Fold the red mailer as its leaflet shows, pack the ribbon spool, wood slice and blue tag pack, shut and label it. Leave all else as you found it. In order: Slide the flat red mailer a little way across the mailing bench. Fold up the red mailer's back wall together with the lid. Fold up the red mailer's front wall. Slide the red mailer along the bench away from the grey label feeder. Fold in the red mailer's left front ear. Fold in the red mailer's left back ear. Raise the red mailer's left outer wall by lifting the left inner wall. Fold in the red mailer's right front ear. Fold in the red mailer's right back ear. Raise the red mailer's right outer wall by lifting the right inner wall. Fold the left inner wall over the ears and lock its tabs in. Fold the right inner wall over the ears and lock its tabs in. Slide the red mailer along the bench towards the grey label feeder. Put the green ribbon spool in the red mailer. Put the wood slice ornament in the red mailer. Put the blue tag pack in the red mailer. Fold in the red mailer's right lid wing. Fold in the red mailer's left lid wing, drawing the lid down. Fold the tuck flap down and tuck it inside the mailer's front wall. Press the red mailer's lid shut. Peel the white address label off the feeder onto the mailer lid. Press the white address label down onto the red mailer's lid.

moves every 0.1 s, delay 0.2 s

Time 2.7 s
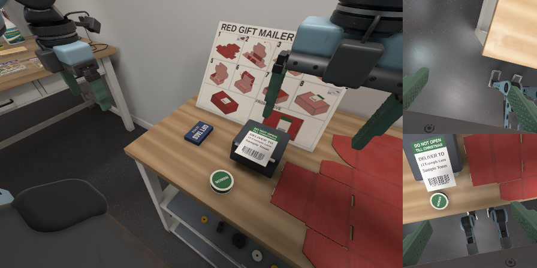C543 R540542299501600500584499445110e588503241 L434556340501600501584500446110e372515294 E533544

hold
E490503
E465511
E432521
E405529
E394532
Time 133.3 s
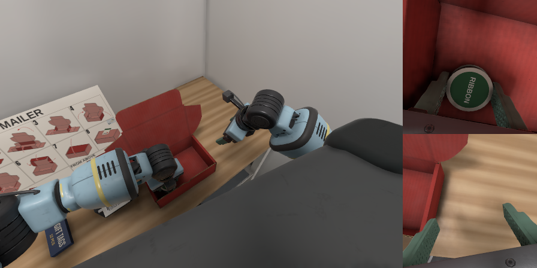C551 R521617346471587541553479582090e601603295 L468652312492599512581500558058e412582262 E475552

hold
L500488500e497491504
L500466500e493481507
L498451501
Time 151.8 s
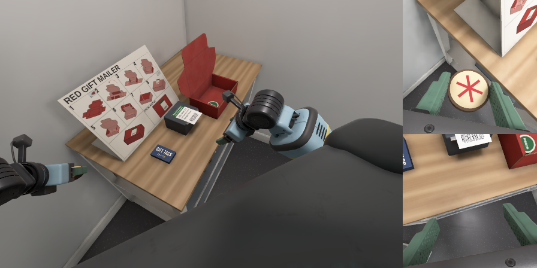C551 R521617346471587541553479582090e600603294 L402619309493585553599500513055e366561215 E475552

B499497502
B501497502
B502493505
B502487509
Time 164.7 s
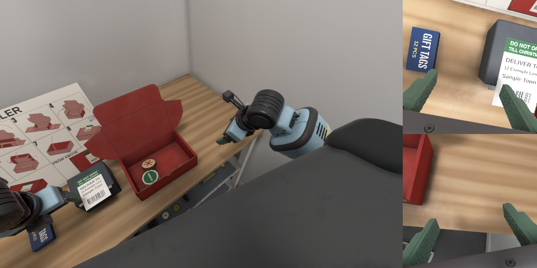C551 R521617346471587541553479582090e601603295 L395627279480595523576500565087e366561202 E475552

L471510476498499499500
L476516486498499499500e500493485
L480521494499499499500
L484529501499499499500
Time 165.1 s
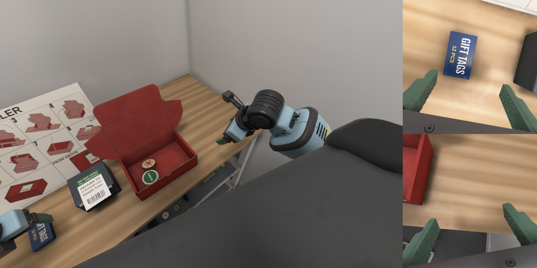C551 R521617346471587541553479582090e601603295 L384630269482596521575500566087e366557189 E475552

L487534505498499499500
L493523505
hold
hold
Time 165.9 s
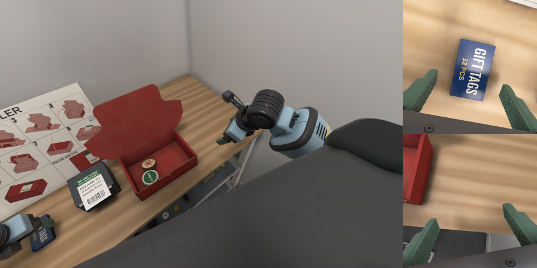C551 R521617346471587541553479582090e601603295 L377643269483597519574500567087e366560191 E475552

L494514508
L497515504
L499514502
L500512500
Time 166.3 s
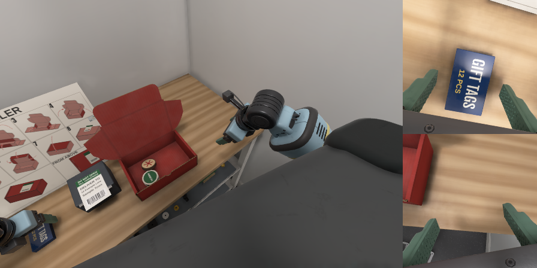C551 R521617346471587541553479582090e601603295 L374648272483597519574500567087e366562194 E475552

L500507499
hold
hold
L500501500500500500496
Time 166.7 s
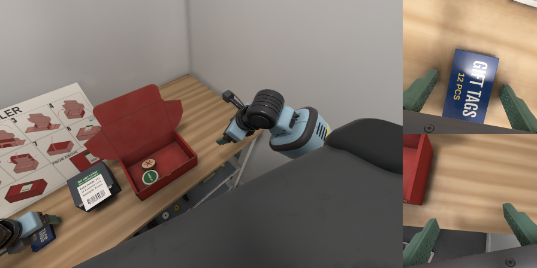C551 R521617346471587541553479582090e601603295 L374652273483597519574500567087e367565196 E475552

hold
L500501500500500500496
L501501500500500500496
L500501500500500500496
L500501500500500500496
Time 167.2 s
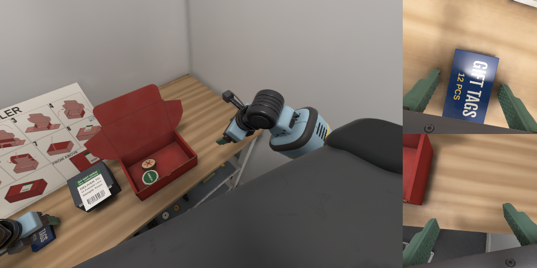C551 R521617346471587541553479582090e601603295 L374652273483597519574500567080e367564195 E475552

L500501500500500500496
L500501500500500500496
L500501500500500500496
L500501500500500500496
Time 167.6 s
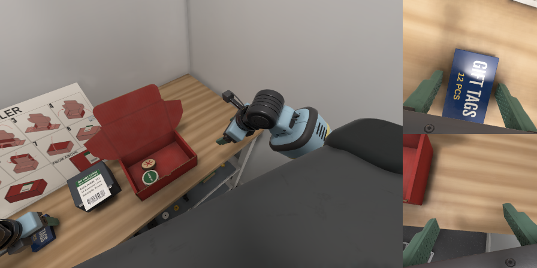C551 R521617346471587541553479582090e601603295 L374652273483597519574500567074e367564195 E475552

L500501500500500500496
L500501500500500500496
L500501500500500500496
L500501500500500500496
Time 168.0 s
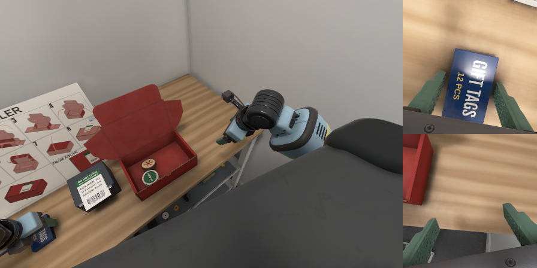C551 R521617346471587541553479582090e601603295 L374652273483597519574500567066e367565195 E475552

L500501500500500500496
L500501500500500500496
L500501500500500500496
L499501500500500500496
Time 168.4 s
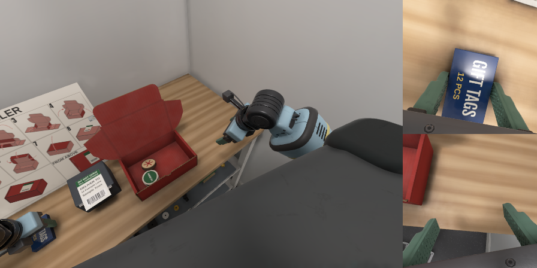C551 R521617346471587541553479582090e601603295 L374652273483597520574500567057e367565195 E475552

L499501500500500500496
hold
L500501500500500500496
hold
L500501500500500500506
hold
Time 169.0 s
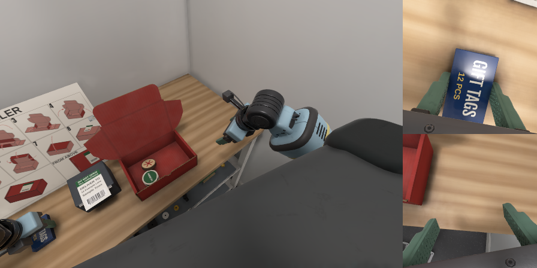C551 R521617346471587541553479582090e601603295 L374652273483597520574500567054e367565195 E475552

hold
L503479496
L506457493
L508448493500499500500e496477485
L510456494e497480490
L512467500
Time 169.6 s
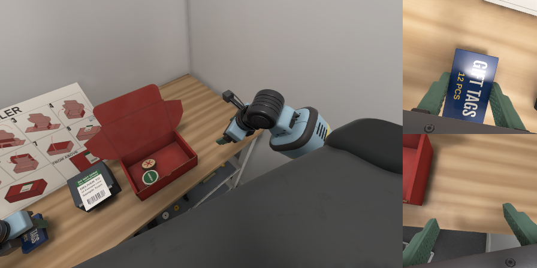C551 R521617346471587541553479582090e601603295 L376640271483596520574500567054e366561192 E475552

L516477506
L523486513500501500500
L530492519
L537496526500501500500
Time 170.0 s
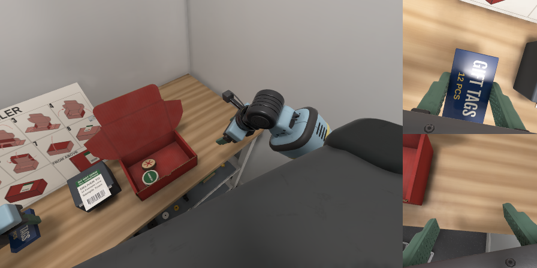C551 R521617346471587541553479582090e601603295 L384627272483597520574499567054e365556193 E475552

L542498531500501500500
L544499533500502501500
L544498533e513512552
L544498532500501500500e517509552
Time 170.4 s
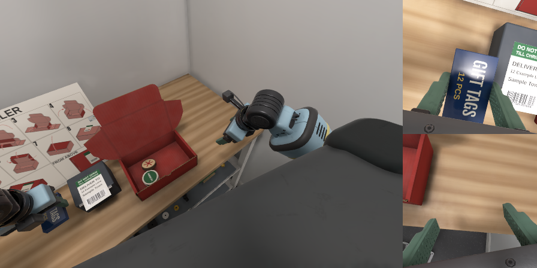C551 R521617346471587541553479582090e601603295 L399626283483597519575500566054e366561206 E475552

L544498532500501500500e520509550
L545499531500502500500e524510548
L545499532e527508546
L544498532501501500500e530506544
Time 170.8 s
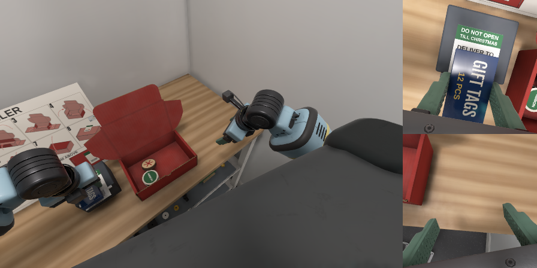C551 R521617346471587541553479582090e601603295 L418625297483597519576500565054e374566229 E475552

L544499532501501500500e533505542
L544499532500502500500e535504539
L544498532e538502537
L544498532501501500500e540501534
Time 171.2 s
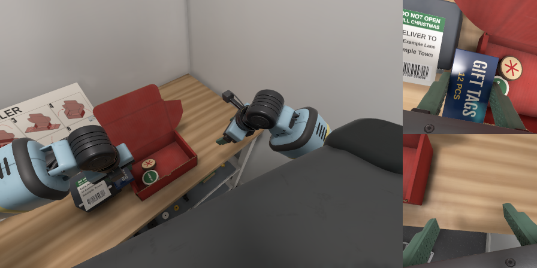C551 R521617346471587541553479582090e601603295 L438625312483597520577500563054e387569248 E475552

L543498532501502500500e542500530
L542499531e543499527
L539501528e541499523
L530507522501501500500e533501516
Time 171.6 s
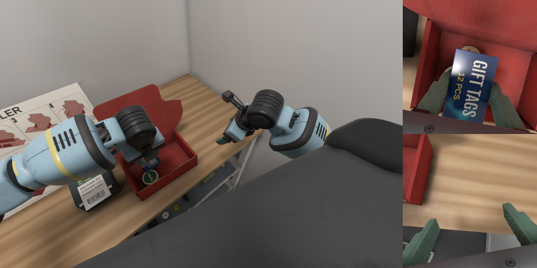C551 R521617347471587541553479582090e600603295 L456624326484597520579501561054e404569264 E475552

L520512516
L511520511
L506529508
L501537506
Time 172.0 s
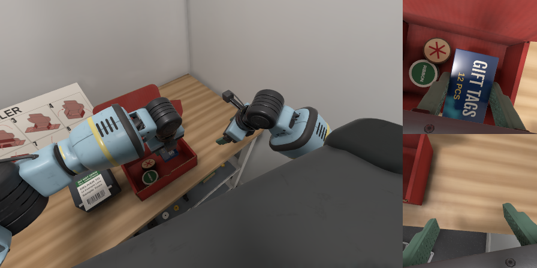C551 R521617346471587541553479582090e600603295 L468628335484597521579500561054e419569271 E475552

L498540504
L498534503
L498525502
L499518502e505505499
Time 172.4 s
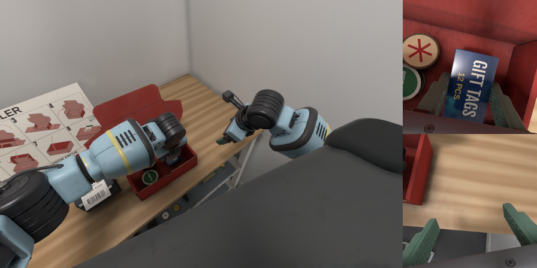C551 R521617346471587541553479582090e601603295 L468644337484597521579500561054e425577270 E475552

L499514501e504503500
L500508501
hold
hold
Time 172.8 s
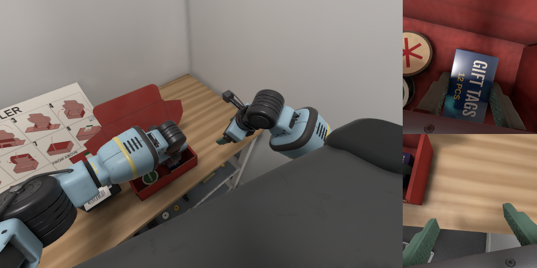C551 R521617346471587541553479582090e601603295 L468651338484596521579500561054e428580270 E475552

hold
L500500500500500500511
hold
hold
hold
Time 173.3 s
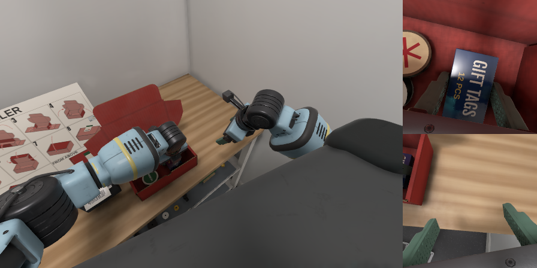C551 R521617346471587541553479582090e601603295 L468651338484596521579500561064e428580270 E475552

L500488500
L499466500
L499454500501504499500
L500455500502510498500e479478502
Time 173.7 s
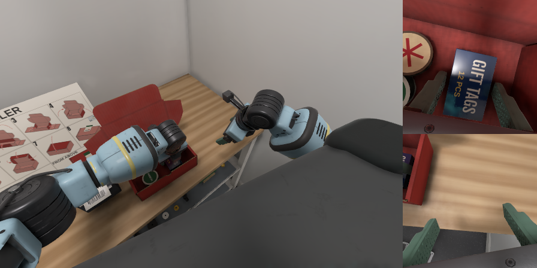C551 R521617346471587541553479582090e601603295 L468648338484596521579500561065e427579270 E475552

R495499503499496501500 L498462498503514498500
R487495510496490502500 L494466496504515498500
R481492515495486503500 L489474491503515498500
R479491516495484503500 L483479488504516498500
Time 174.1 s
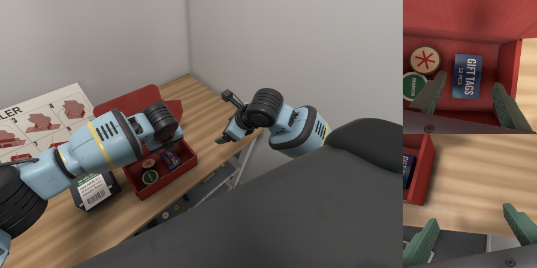C551 R520617348469587538550481585090e600602295 L467629337490596527588496547065e418571271 E475552

R479491515494484503500 L478485484504516498526
R480490515494484503500 L474488481504517497500
R480491515495484503500 L473491479504518497500e458493470
R480492515495484504500 L473493478504518497500
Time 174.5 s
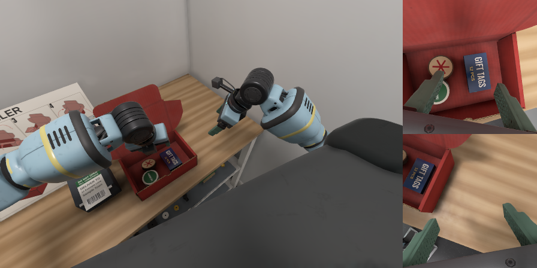C551 R511613354458588521529491595090e594599304 L459620332500594535596491525079e403568264 E475552

R481491516494484504500 L473492479504517497500
R481490515494484503500 L473492479504517497500
R485492511496487502500 L479494483503514498500
R493496505 L490497492
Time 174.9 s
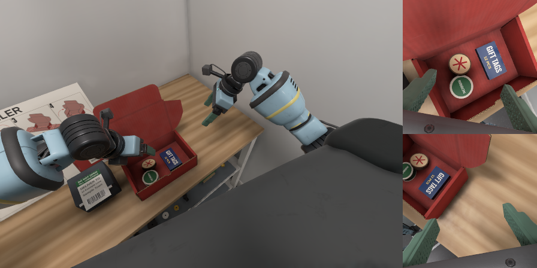C551 R502609361450587502505500600090e584595313 L448616322514591539599486498091e386565250 E475552

R499500501500499501500
L501500501500500500500
hold
hold
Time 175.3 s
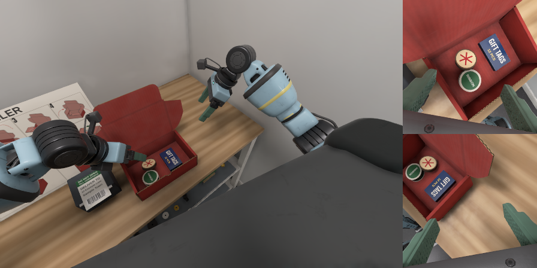C551 R499608363449586496496503600090e578592317 L444615319519590540598485488091e380564242 E475552

hold
hold
R500499501
hold
hold
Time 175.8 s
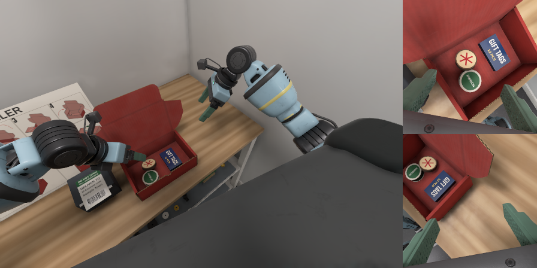C551 R499608363449586496496503600090e578592317 L443615319519590540598485488091e380564242 E475552

hold
R492497506498493501500 L489497490502507499500
R484493512495486502500 L478493481504515498500
R480491515494484503500 L471491478505518497500
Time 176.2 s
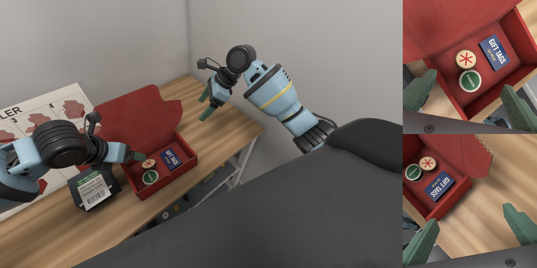C551 R499608363449586495495503600090e578592317 L443615319520590540598484486091e380564242 E475552

R480492514495484503500 L471492477505518497500
R480497511495485503500 L473492478505518497500
R479502508496487503500 L474491477504518497500e486489464
R480509503497492502500 L473491478504518497500e489489466
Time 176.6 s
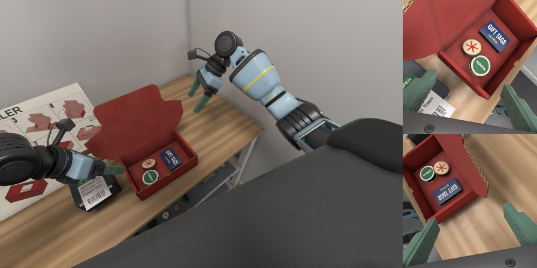C551 R491604369449582475471511595090e566585324 L431611309533586540590483461091e371562226 E475552

R481515499499497501500 L473491479505518497500
R483519495 L475492485504516498500
R486522493 L478494493503513499500
R491514496500500500500 L482493505503512498500
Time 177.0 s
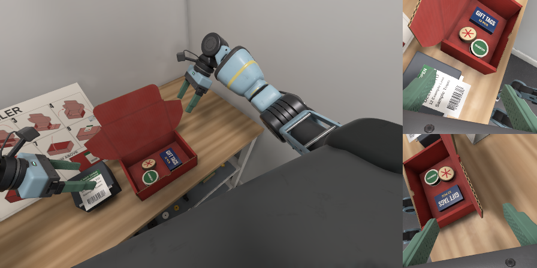C551 R482609370450580467461514591090e554579327 L420607300546581535576484437091e366558210 E475552

R497505499 L485494515503511498500
L487495527503509499500
L489496536502507500500
L494500537501504500500
